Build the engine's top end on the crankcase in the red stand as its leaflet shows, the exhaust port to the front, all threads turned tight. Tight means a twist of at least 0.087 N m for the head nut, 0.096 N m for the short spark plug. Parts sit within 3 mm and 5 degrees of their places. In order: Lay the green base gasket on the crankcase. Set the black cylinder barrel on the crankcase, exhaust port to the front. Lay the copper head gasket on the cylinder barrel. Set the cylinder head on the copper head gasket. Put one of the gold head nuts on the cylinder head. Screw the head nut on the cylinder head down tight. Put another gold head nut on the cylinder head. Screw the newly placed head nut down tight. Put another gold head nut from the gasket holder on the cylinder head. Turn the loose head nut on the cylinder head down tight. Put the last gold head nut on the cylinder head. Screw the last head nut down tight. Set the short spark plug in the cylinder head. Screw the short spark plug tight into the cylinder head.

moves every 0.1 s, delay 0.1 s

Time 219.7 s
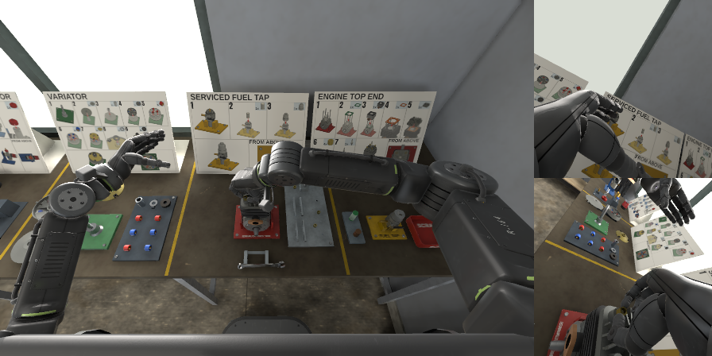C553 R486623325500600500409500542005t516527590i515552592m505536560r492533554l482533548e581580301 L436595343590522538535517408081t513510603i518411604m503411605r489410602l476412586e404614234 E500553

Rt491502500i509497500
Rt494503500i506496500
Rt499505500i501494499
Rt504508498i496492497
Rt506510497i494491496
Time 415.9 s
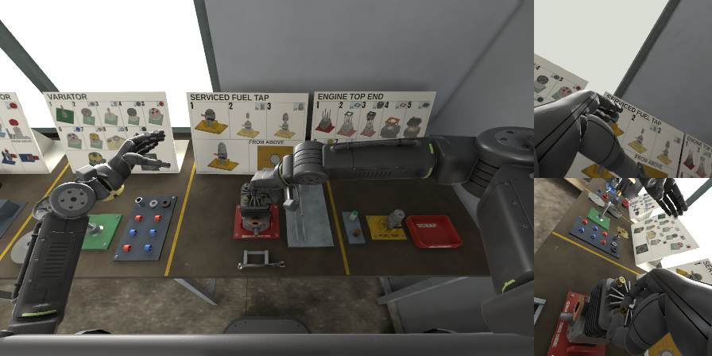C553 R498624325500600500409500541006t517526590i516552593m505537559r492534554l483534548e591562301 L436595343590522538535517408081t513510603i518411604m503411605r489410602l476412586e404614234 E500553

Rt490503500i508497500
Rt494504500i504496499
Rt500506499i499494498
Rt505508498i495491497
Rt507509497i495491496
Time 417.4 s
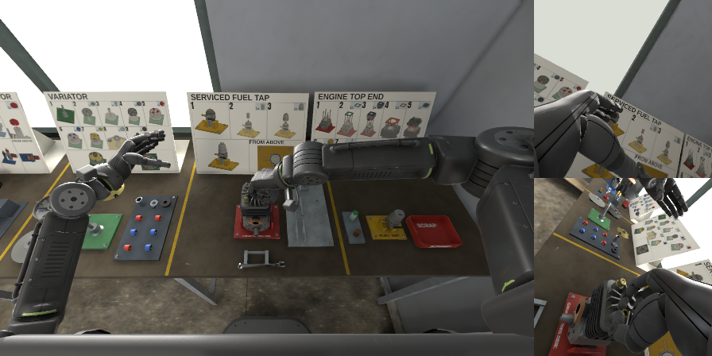C553 R498623325500600500409500541000t518531590i517547592m505537559r492534554l483534548e591562302 L436595343590522538535517408081t513510603i518411604m503411605r489410602l476412586e404614234 E500553

Rt498495500i498505500
Rt497494500i499505500
Rt495497500i502503500
Rt493499500i507500500
Rt491502500i509498500
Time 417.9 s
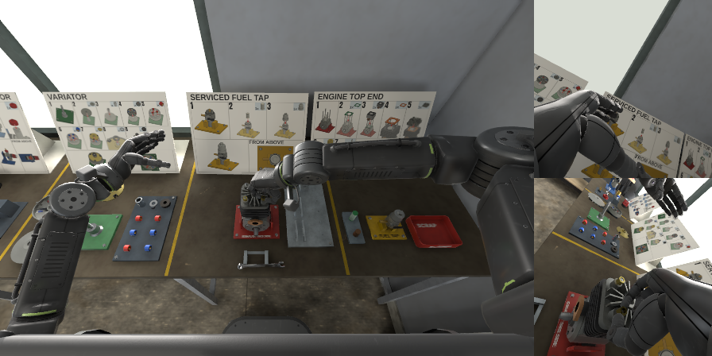C553 R498624325500600500409500541006t516526590i515552592m505537559r492534554l483534548e591562301 L436595343590522538535517408081t513510603i518411604m503411605r489410602l476412586e404614234 E500553

Rt492503500i506496500
Rt497505499i501495499
Rt503507498i497492497
Rt507509497i495491496
Rt507507498
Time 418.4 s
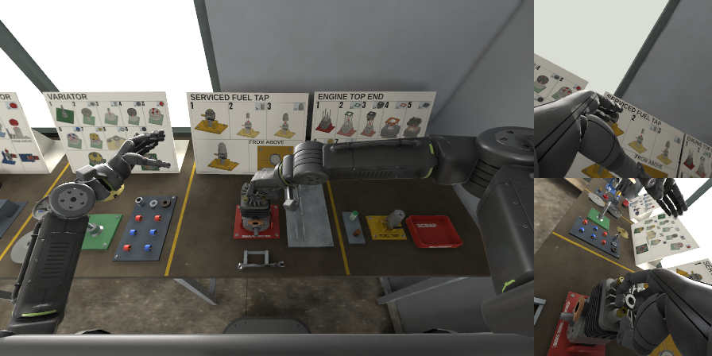C553 R498623325500600500409500541000t508531589i522545591m505537559r492534554l483534548e591562301 L436595343590522538535517408081t513510603i518411604m503411605r489410602l476412586e404614234 E500553

Rt506506498
hold
Rt504506497i496494497
Rt505506496i496494496
Rt505507496
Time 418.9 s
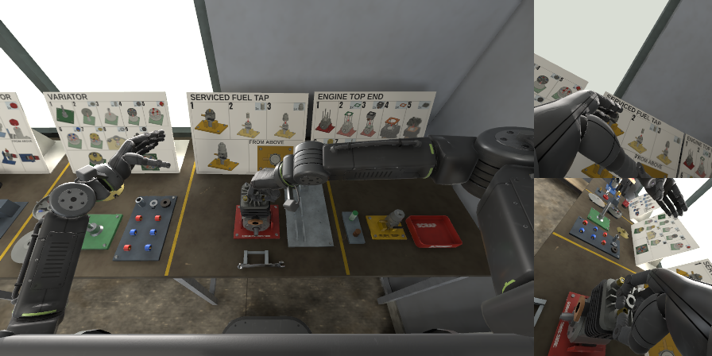C553 R498623325500600500409500541000t512531590i521545592m505537559r492534554l483534548e591562302 L436595343590522538535517408081t513510603i518411604m503411605r489410602l476412586e404614234 E500553

Ri498493496
Rt504508496
hold
Rt500499499i499501499
Rt498495500i499504500
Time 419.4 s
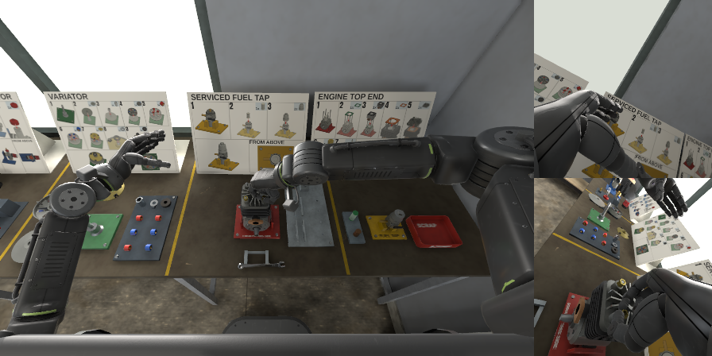C553 R498623325500600500409500541000t519531590i516547593m505537559r492534554l483534548e591562302 L436595343590522538535517408081t513510603i518411604m503411605r489410602l476412586e405614234 E500553

Ri499506500
Rt497496500i501504500
Rt494499500i505501500
Rt491501500i508498500
Rt490503500i507497500
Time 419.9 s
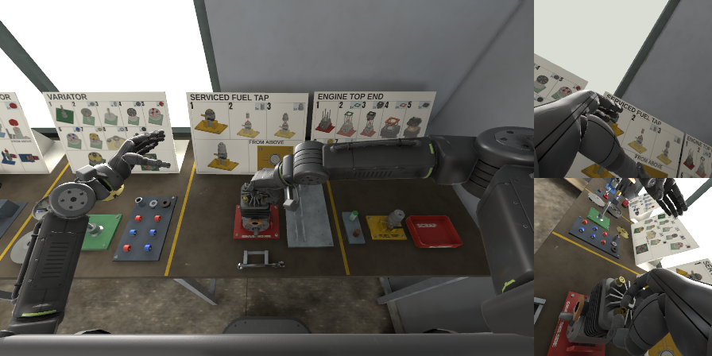C553 R498624325500600500409500541006t515526590i517552592m505537559r492534554l483534548e591562301 L436595343590522538535517408081t513510603i518411604m503411605r489410602l476412586e404614234 E500553

Rt495504499i503496499
Rt501506499i499493498
Rt506509498i495491497
Rt507509498i495491497
Rt506506498i496494497
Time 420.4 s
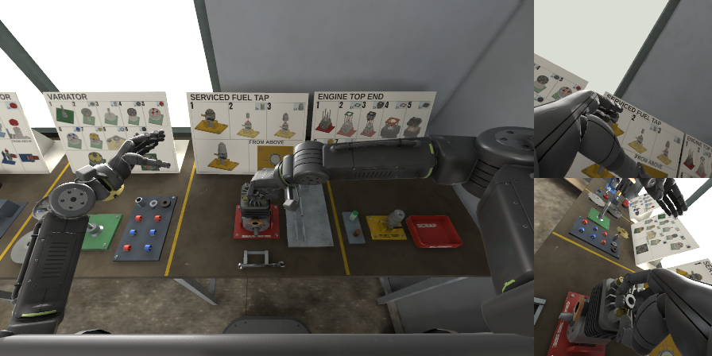C553 R498623325500600500409500541000t508531590i522545591m505537559r492534554l483534548e591562301 L436595343590522538535517408081t513510603i518411604m503411605r489410602l476412586e404614234 E500553

Rt506506497
hold
Rt505506496i497494496
Rt505507496
hold
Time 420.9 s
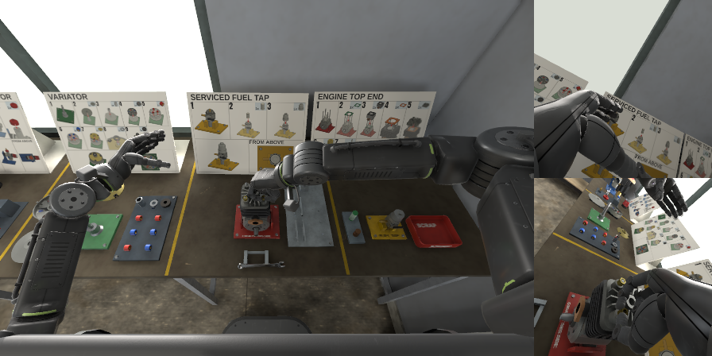C553 R498623325500600500409500541000t513531591i520546593m505537559r492534554l483534548e591562302 L436595343590522538535517408081t513510603i518411604m503411605r489410602l476412586e404614234 E500553

Rt504508496
hold
hold
Rt500497499i497503499
Rt500496499i497506499
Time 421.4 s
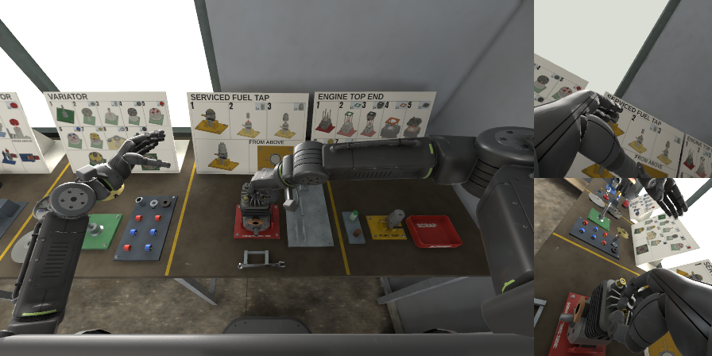C553 R498623325500600500409500541000t517530591i518547593m505537559r492534554l483534548e591562302 L436595343590522538535517408081t513510603i518411604m503411605r489410602l476412586e404614234 E500553

Rt499495500
Rt495497500i502503500
Rt492500500i507500500
Rt490502500i509497500
Rt493504500i505496500
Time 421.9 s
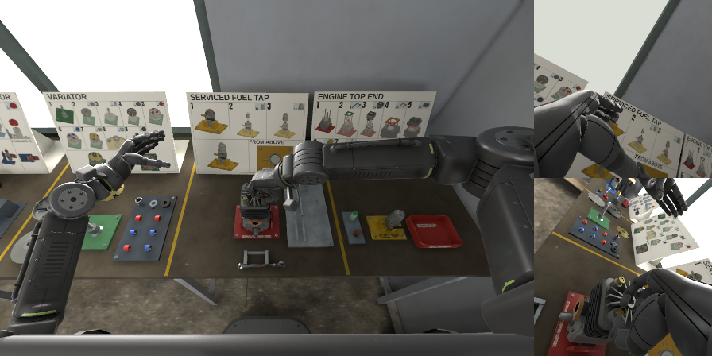C553 R498623325500600500409500541006t513526590i519552592m505537559r492534554l483534548e591562301 L436595343590522538535517408081t513510603i518411604m503411605r489410602l476412586e404614234 E500553

Rt499505499i501494499
R501500499t504508498i496492498
Rt507509497i495491496
Rt507506498i496493497
Ri496494497
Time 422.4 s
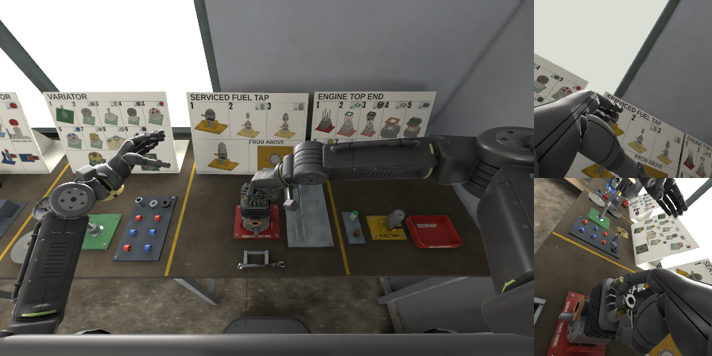C553 R498623325500600500409500541000t509532590i523545592m505537559r492534554l483534548e591562301 L436595343590522538535517408081t513510603i518411604m503411605r489410602l476412586e404614234 E500553

hold
Rt506506497i495494496
Rt506507496
Rt506507496
Rt505508496
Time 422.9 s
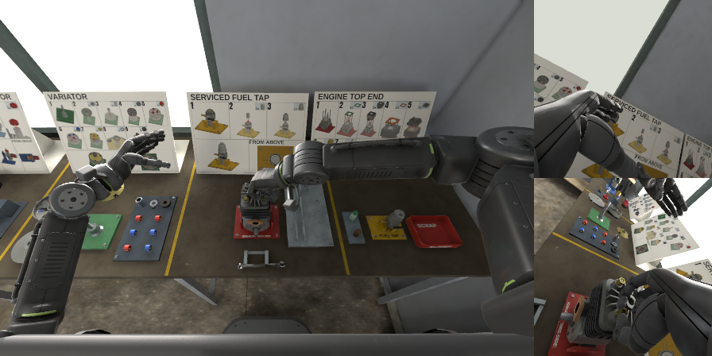C553 R498623325500600500409500541000t512530590i519548593m505537559r492534554l483534548e591562302 L436595343590522538535517408081t513510603i518411604m503411605r489410602l476412586e404614234 E500553

Rt505508496i499492496
hold
Rt502499499i498501499
Rt501496499i498504499
hold
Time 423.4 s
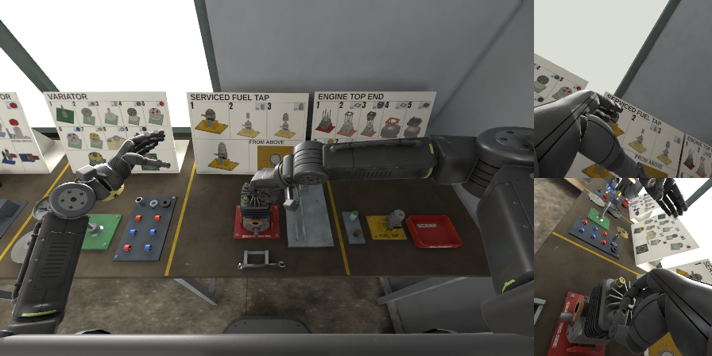C553 R498623325500600500409500541000t516530590i516548593m505537559r492534554l483534548e591562301 L436595343590522538535517408081t513510603i518411604m503411605r489410602l476412586e404614234 E500553

Rt498497500i502503500
Rt494499500i506500500
Rt491501500i509498500
Rt491503500i507497500
Rt496505500i502495500
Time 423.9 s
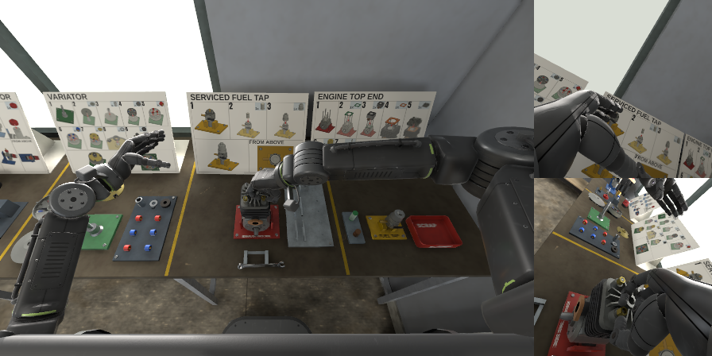C553 R498624325500600500409500541006t511526590i521552592m505537559r492534554l483534548e591562301 L436595343590522538535517408081t513510603i518411604m503411605r489410602l476412586e404614234 E500553

Rt502507499i497493498
Rt507509498i495490497
Rt508507498
Ri496494497
Ri496494496
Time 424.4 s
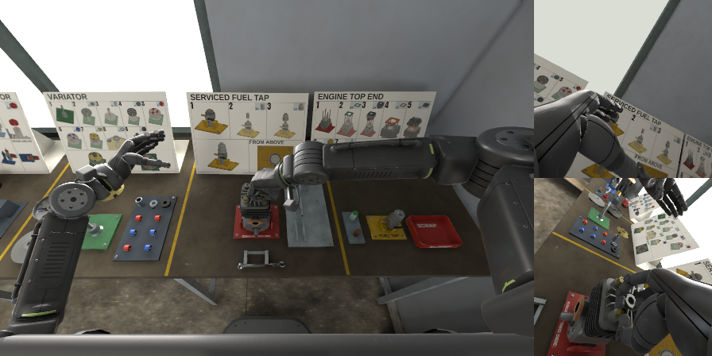C553 R498623325500600500409500541000t509531590i522545592m505537559r492534554l483534548e591562301 L436595343590522538535517408081t513510603i518411604m503411605r489410602l476412586e404614234 E500553

hold
Rt504506496i497494496
Rt504507496i496494496
Rt504507496
Rt504507496
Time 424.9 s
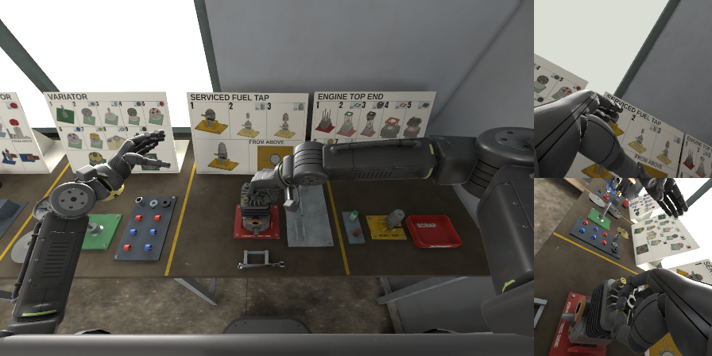C553 R498624325500600500409500541000t514531590i519546593m505537559r492534554l483534548e591562302 L436595343590522538535517408081t513510603i518411604m503411605r489410602l476412586e404614234 E500553

hold
Rt499499499i498501499
Rt498495500i498504500
Rt498494500i498506500
Rt498496500i501504500
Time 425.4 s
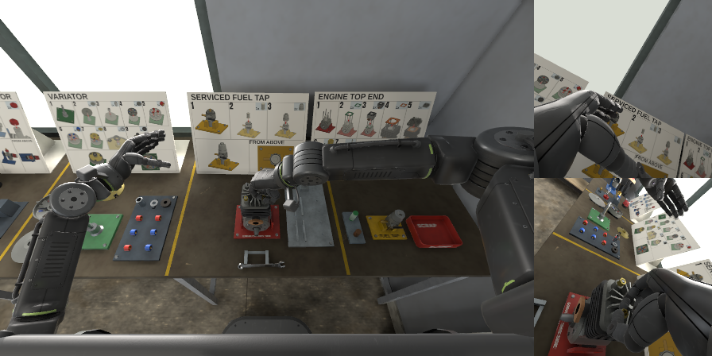C553 R498624325500600500409500541001t518530590i515549593m505537559r492534554l483534548e591562302 L436595343590522538535517408081t513510603i518411604m503411605r489410602l476412586e404614234 E500553

Rt495498500i505502500
Rt491500500i508499500
Rt490503500i508497500
Rt494504500i504496499
Rt500506499i499493498
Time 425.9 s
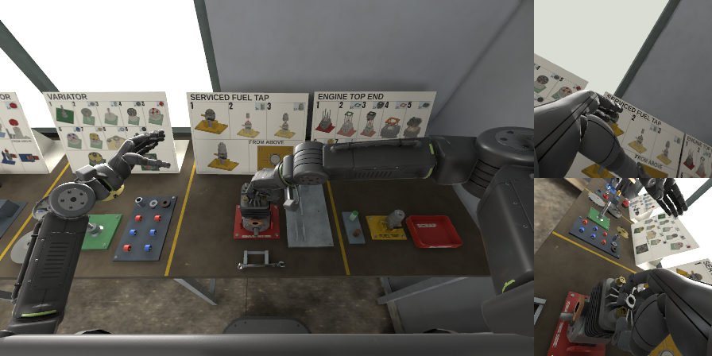C553 R498624325500600500409500541005t509527590i523551593m505537559r492534554l483534548e591562301 L436595343590522538535517408081t513510603i518411604m503411605r489410602l476412586e404614234 E500553

Rt505509498i495491497
Rt507509497i495491496
Rt506506498i496494497
Rt506506498
Rt505506497
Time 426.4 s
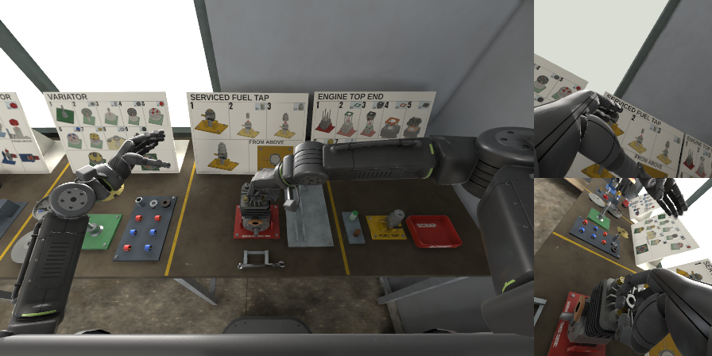C553 R498624325500600500409500541000t511532590i521546592m505537559r492534554l483534548e591562302 L436595343590522538535517408081t513510603i518411604m503411605r489410602l476412586e404614234 E500553

Rt505506496
Rt505506496i497494496
Rt505507496
hold
Rt503508496
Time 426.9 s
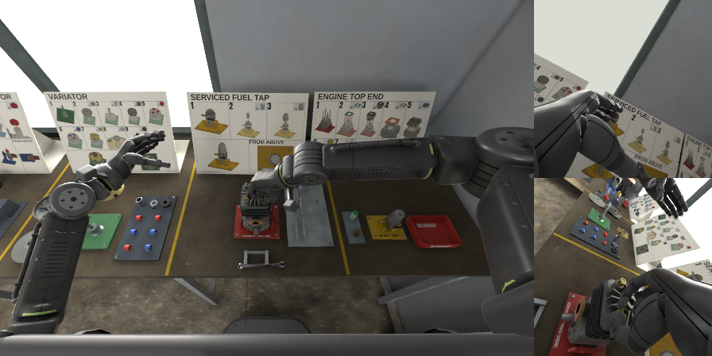C553 R498624325500600500409500541000t516530590i518547593m505537559r492534554l483534548e591562302 L436595343590522538535517408081t513510603i518411604m503411605r489410602l476412586e404614234 E500553

hold
Rt499497500i499502500
Rt498495500i498505500
R502500500
Rt495497500i502503500
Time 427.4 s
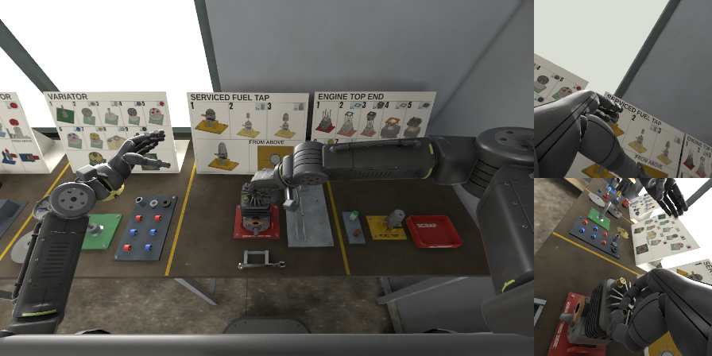C553 R498624325500600500409500541002t518529590i516549593m505537559r492534554l483534548e591562302 L436595343590522538535517408081t513510603i518411604m503411605r489410602l476412586e404614234 E500553

Rt492499500i506500500
Rt490501500i509497500
Rt492503500
Rt498505499i502495499
Rt504508498i497492497
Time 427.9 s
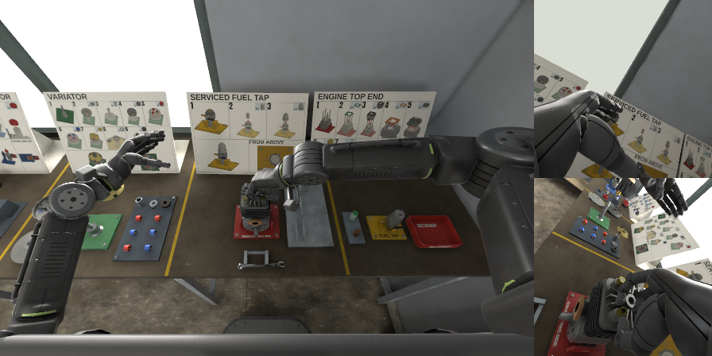C553 R498624325500600500409500541004t507528590i524550593m505537559r492534554l483534548e591562301 L436595343590522538535517408081t513510603i518411604m503411605r489410602l476412586e404614234 E500553

Rt507510497i495490496
Rt507507498i495493497
Rt506506498
hold
Rt505506497
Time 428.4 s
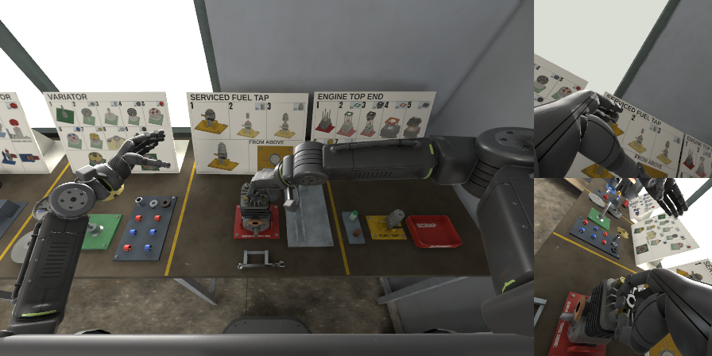C553 R498624325500600500409500541000t511532591i521546592m505537559r492534554l483534548e591562302 L436595343590522538535517408081t513510603i518411604m503411605r489410602l476412586e404614234 E500553

Rt505506496
Ri497494495
Rt504507495
hold
Rt502508496i500492496
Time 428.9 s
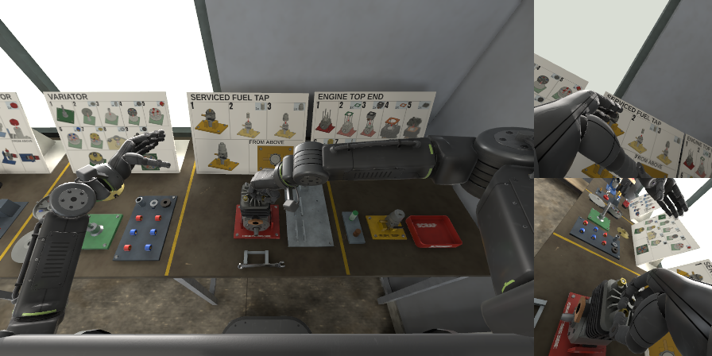C553 R498624325500600500409500541000t516530591i517548593m505537559r492534554l483534548e591562302 L436595343590522538535517408081t513510603i518411604m503411605r489410602l476412586e404614234 E500553

Rt499499500i499501500
Rt498496500i499504500
Rt498495500i499505500
Rt497496500i501504500
Rt494498500i505501500
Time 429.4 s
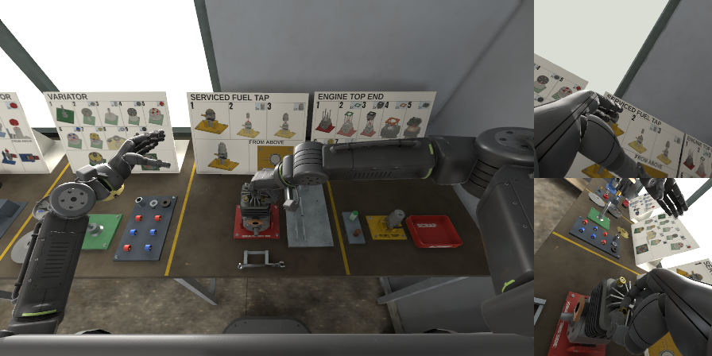C553 R498624325500600500409500541004t517528590i515551593m505537559r492534554l483534548e591562302 L436595343590522538535517408081t513510603i518411604m503411605r489410602l476412586e404614234 E500553

Rt490500500i508498500
Rt491503500i508497500
Rt495504499i503496499
Rt502507499i499493498
Rt506509498i495491497
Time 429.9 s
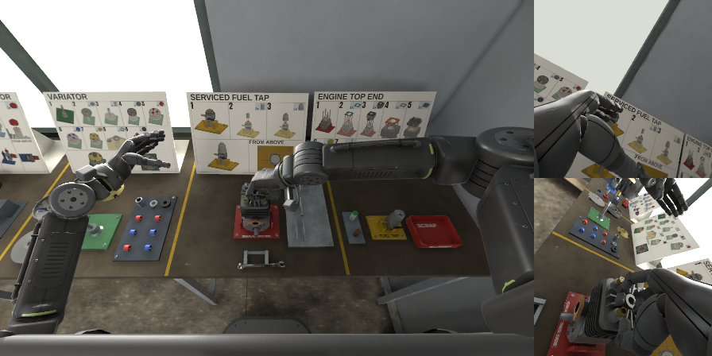C553 R498624325500600500409500541003t507528590i524550592m505537559r492534554l483534548e591562302 L436595343590522538535517408081t513510603i518411604m503411605r489410602l476412586e404614234 E500553

Rt506509497i495491496
Rt506506498i496494497
hold
Rt506506497
Ri497494496
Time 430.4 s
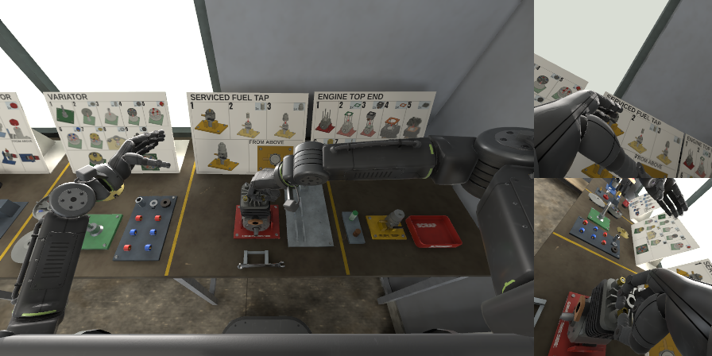C553 R498624325500600500409500541000t511531591i521546592m505537559r492534554l483534548e591562302 L436595343590522538535517408081t513510603i518411604m503411605r489410602l476412586e404614234 E500553

Rt505507496
hold
Rt504508495i498493495
hold
Rt503508495
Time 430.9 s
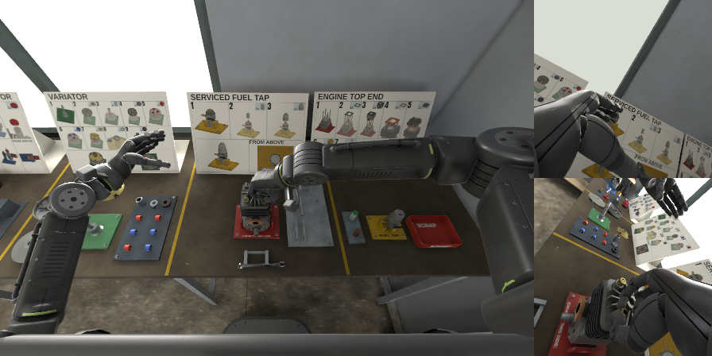C553 R498624325500600500409500541000t516530591i518547593m505537559r492534554l483534548e591562302 L436595343590522538535517408081t513510603i518411604m503411605r489410602l476412586e404614234 E500553

Rt500497500i498502500
Rt499495500i498505500
Rt497495500i499505500
Rt495497500i503503500
Rt491500500i507500500
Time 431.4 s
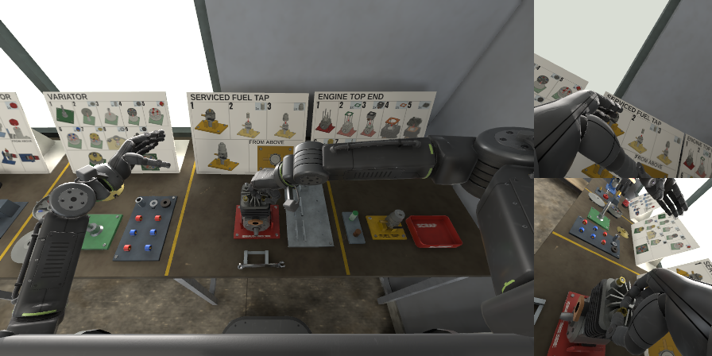C553 R498624325500600500409500541006t517526590i515552592m505537559r492534554l483534548e591562301 L436595343590522538535517408081t513510603i518411604m503411605r489410602l476412586e404614234 E500553

Rt490502500i508497500
Rt493503500i505496500
Rt499505499i501494499
Rt504508498i496492497
Rt507510497i495491496
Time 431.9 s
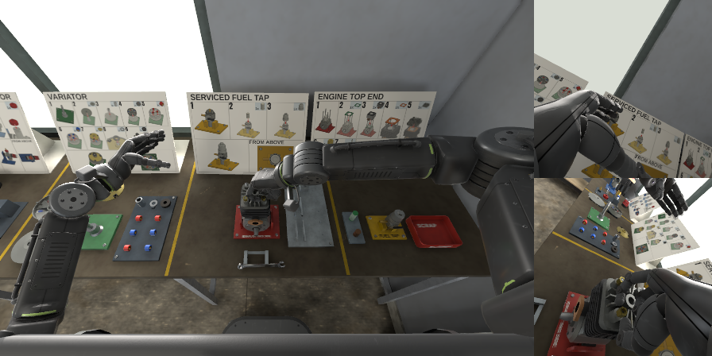C553 R498624325500600500409500541001t507529590i524548592m505537559r492534554l483534548e591562301 L436595343590522538535517408081t513510603i518411604m503411605r489410602l476412586e404614234 E500553

Rt507506498
hold
Ri496494496
Rt505506497
hold
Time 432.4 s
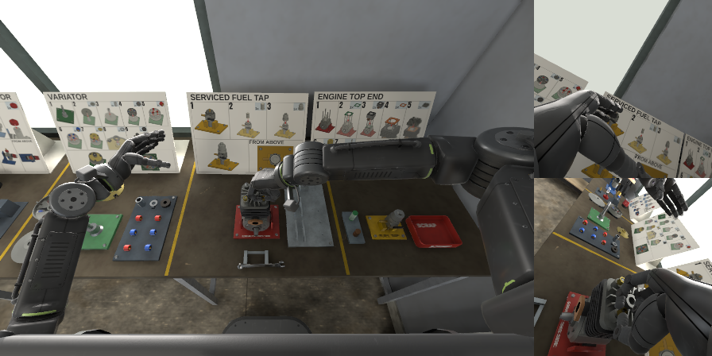C553 R498624325500600500409500541000t512531590i520546592m505537559r492534554l483534548e591562302 L436595343590522538535517408081t513510603i518411604m503411605r489410602l476412586e404614234 E500553

Rt505507496
Ri498493496
Rt504508495
hold
Rt500499499i498502499
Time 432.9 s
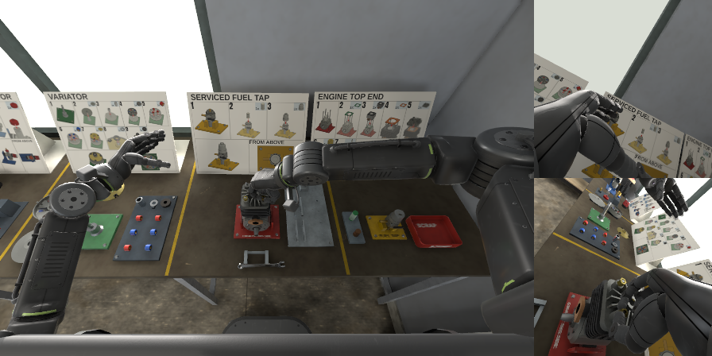C553 R498624325500600500409500541000t518530590i517547593m505537559r492534554l483534548e591562302 L436595343590522538535517408081t513510603i518411604m503411605r489410602l476412586e404614234 E500553

Rt499496500i498505500
Rt498495500
Rt496496500i501503500
Rt493499500i506501500
Rt490501500i508498499
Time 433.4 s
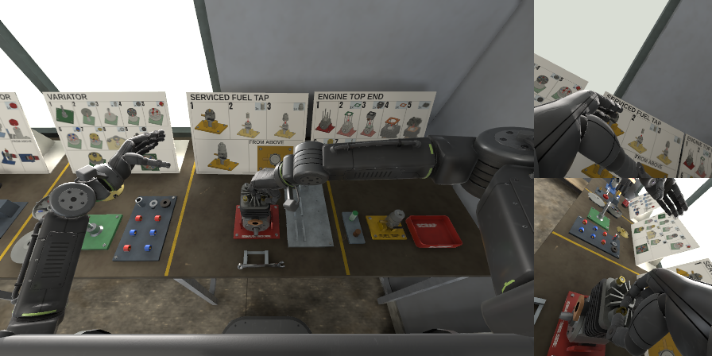C553 R498624325500600500409500541006t516526590i515552593m505537559r492534554l483534548e591562301 L436595343590522538535517408081t513510603i518411604m503411605r489410602l476412586e404614234 E500553

Rt491503500i507497500
Rt497505499i503495499
R501500499t503507499i498493498
Rt506509498i495491497
Rt507507498i495492497
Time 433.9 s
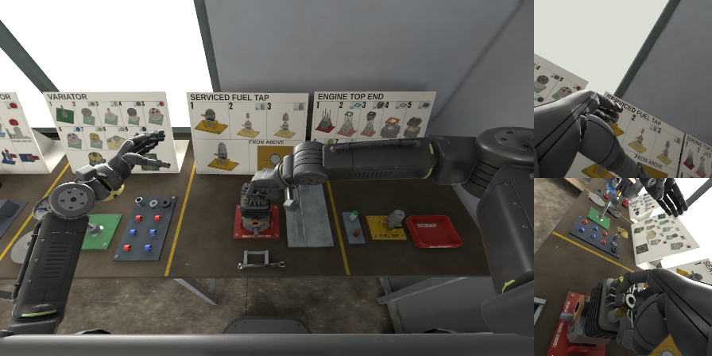C553 R498624325500600500409500541000t508531589i523546591m505537559r492534554l483534548e591562301 L436595343590522538535517408081t513510603i518411604m503411605r489410602l476412586e404614234 E500553

hold
Rt506506497
Ri497494496
Rt505506496
Ri497494495
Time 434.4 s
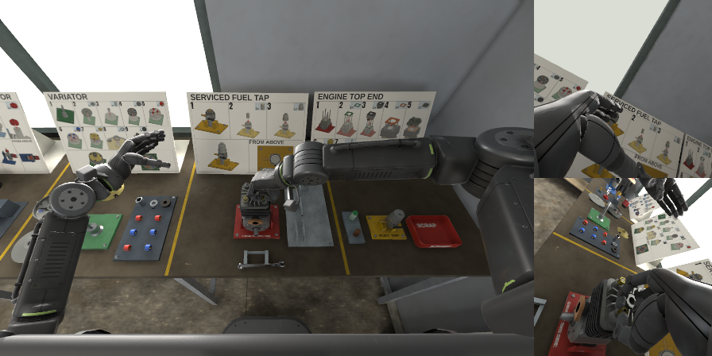C553 R498624325500600500409500541000t512531590i521546593m505537559r492534554l483534548e591562302 L436595343590522538535517408081t513510603i518411604m503411605r489410602l476412586e404614234 E500553

Rt505507496i497493495
hold
hold
Rt500499500i497501500
Rt500497500i497503500
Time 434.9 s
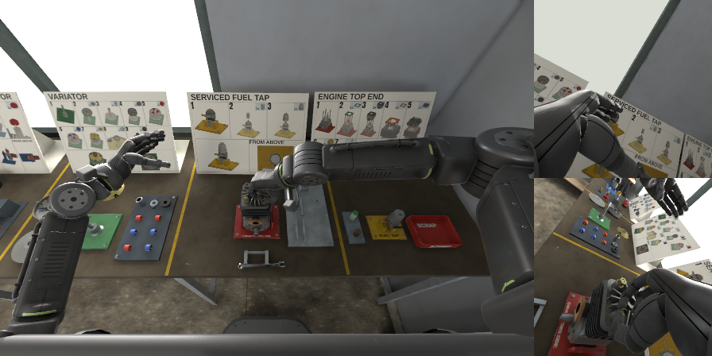C553 R498624325500600500409500541000t517530590i518547593m505537559r492534554l483534548e591562302 L436595343590522538535517408081t513510603i518411604m503411605r489410602l476412586e404614234 E500553

Rt500496500i498505500
Rt498496499i500504499
Rt495498499i504502499
Rt491500500i507499500
Rt490503500i508497500
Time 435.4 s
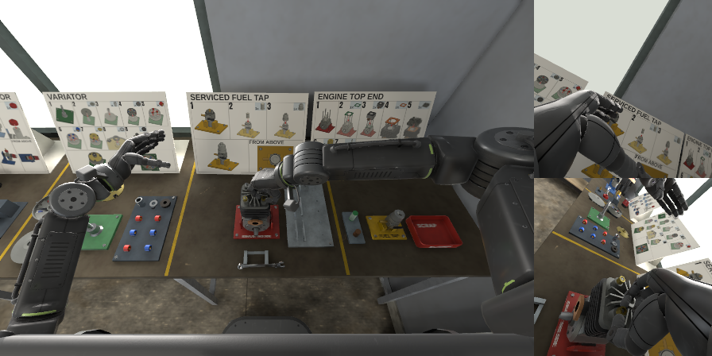C553 R498624325500600500409500541006t515526589i516552592m505537559r492534554l483534548e591562301 L436595343590522538535517408081t513510603i518411604m503411605r489410602l476412586e404614234 E500553

Rt494504500i505496500
Rt500506499i500494498
Rt505508498i495491497
Rt507509498i495490497
Rt506506499i496493498
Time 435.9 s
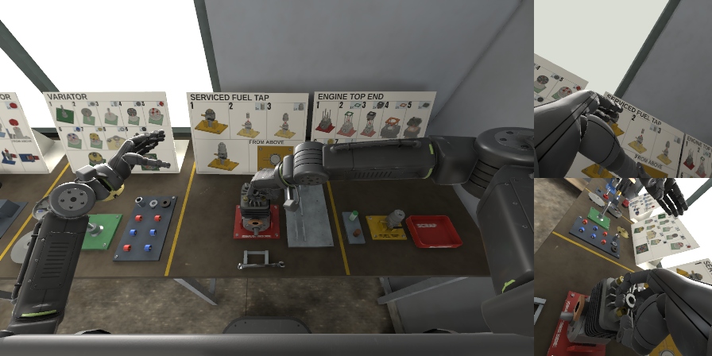C553 R498624325500600500409500541000t508532589i522546592m505537559r492534554l483534548e591562301 L436595343590522538535517408081t513510603i518411604m503411605r489410602l476412586e404614234 E500553

Rt506506498i496494497
Rt507506497i496494496
Rt507506496i496493495
Rt507507496
hold
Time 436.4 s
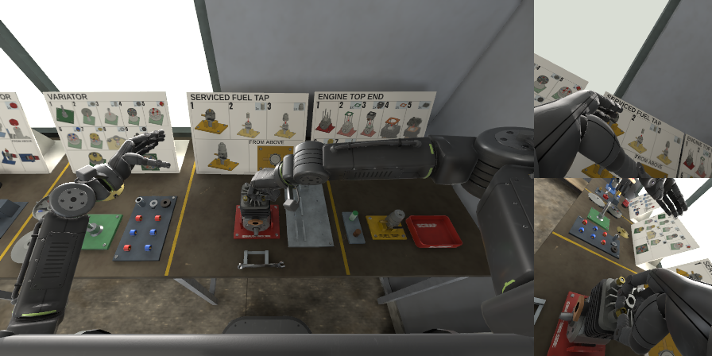C553 R498624325500600500409500541000t512531590i519547593m505537559r492534554l483534548e591562301 L436595343590522538535517408081t513510603i518411604m503411605r489410602l476412586e404614234 E500553

Rt505508496
Ri499492495
Rt504508495
Rt502498499i499501499
Rt502496499i500504499
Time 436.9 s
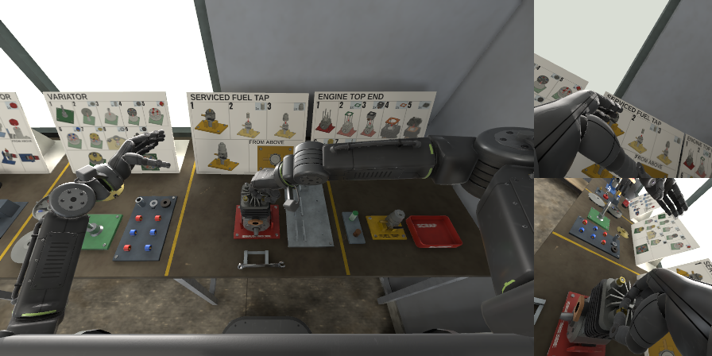C553 R498624325500600500409500541000t516530590i515548593m505537559r492534554l483534548e591562301 L436595343590522538535517408081t513510603i518411604m503411605r489410602l476412586e404614234 E500553

Rt500496500
Rt497497500i503503500
Rt492499500i506500500
Rt490502500i508497500
Rt492504500i506496500
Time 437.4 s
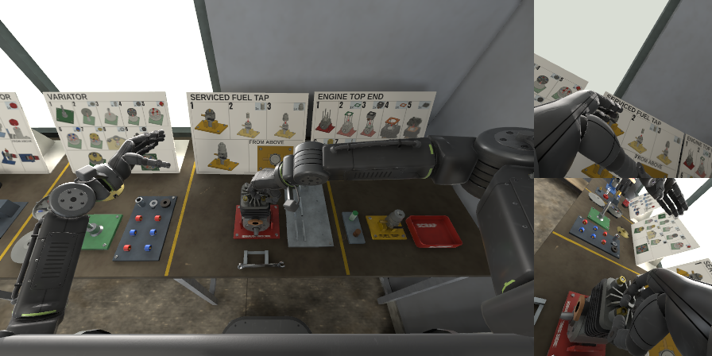C553 R498624325500600500409500541007t513526590i518552592m505537559r492534554l483534548e591562301 L436595343590522538535517408081t513510603i518411604m503411605r489410602l476412586e404614234 E500553

Rt498505499i502495499
Rt504508499i497493498
Rt507509497i495491496
Rt507506498i496493497
hold
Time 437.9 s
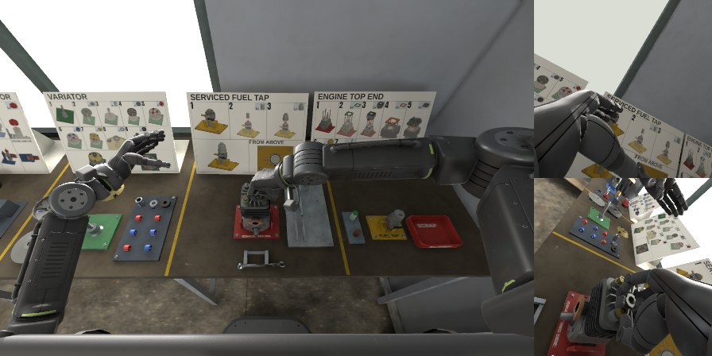C553 R498624325500600500409500541000t508532590i522546592m505537559r492534554l483534548e591562301 L436595343590522538535517408081t513510603i518411604m503411605r489410602l476412586e404614234 E500553

Rt507506497
Ri496493496
Rt506507496i495493496
Rt507507496
hold
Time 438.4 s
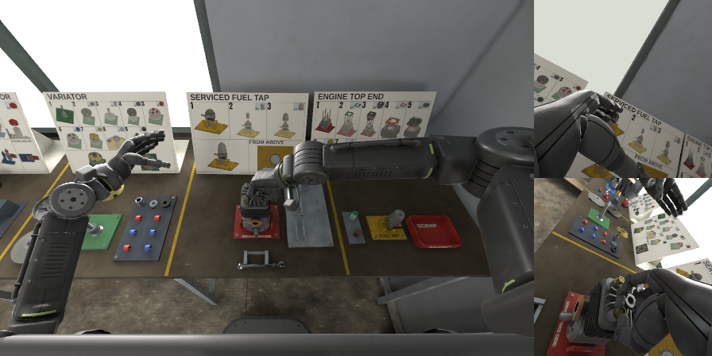C553 R498624325500600500409500541000t512530590i519547593m505537559r492534554l483534548e591562301 L436595343590522538535517408081t513510603i518411604m503411605r489410602l476412586e404614233 E500553

Rt506508495i499492495
hold
Rt502499499i499500499
Rt501497500i498503500
Rt501496500i499504500
